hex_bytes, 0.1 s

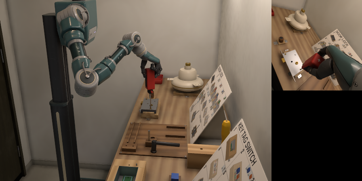R 67 464 1478, -1 100 2, 93 0 38, 35, tips 28 21 124, 22 72 125, 5 70 125, -10 43 56, -22 42 51. Base. Camera 693, -1 35 94, 100 2 0

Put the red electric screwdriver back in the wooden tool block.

7FF8017E6800800800CAD800800800800800800800800800800800800800800800800800800
